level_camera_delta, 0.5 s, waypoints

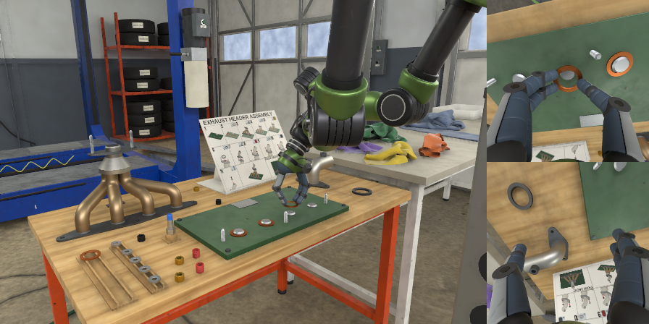R 277 271 1267, 0 100 0, -88 0 -48, 126, tips 0 -75 146, 12 74 147, -12 74 147. L 138 386 1027, 0 100 0, -92 0 -40, 28, tips 0 22 146, 12 -23 147, -12 -23 147. Base. Camera 453, 0 25 97, 100 1 0

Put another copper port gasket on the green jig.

R500500500500500500500 L498520502500501500485t500486495i500511497m500511496 B500500500
